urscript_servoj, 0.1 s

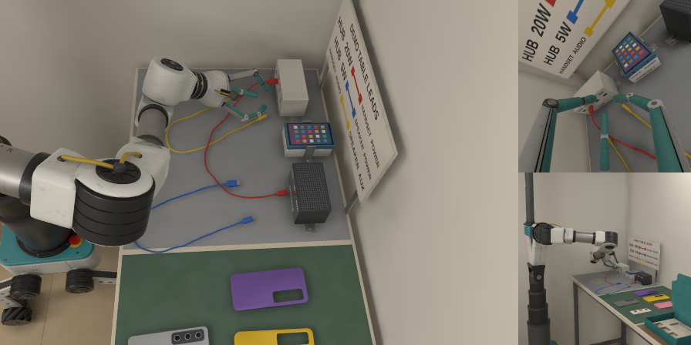R joints 88 27 -121 110 9 -57 -78, 680 65 92, 78 29 -56, -51 -23 -83, 36, tips 0 -24 200, 21 12 200, -21 12 200. Torso joints 380. Base. Camera 498 -631 905, 15 50 -85, 99 -14 9
servoj([1.5367, 0.4665, -2.1033, 1.9218, 0.1531, -0.9997, -1.3550])
rq_move(202)
set_thumb([0.000, -0.024, 0.200])
set_index([0.021, 0.012, 0.200])
set_middle([-0.021, 0.012, 0.200])
set_torso([0.380])
set_base([0.000, 0.000, 0.0000])

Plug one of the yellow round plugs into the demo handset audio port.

servoj([1.6038, 0.5689, -2.2047, 1.9864, 0.1410, -0.8523, -1.3454])
set_thumb([0.000, -0.024, 0.199])
set_middle([-0.021, 0.013, 0.200])
set_torso([0.381])
set_base([0.000, 0.000, -0.0002])
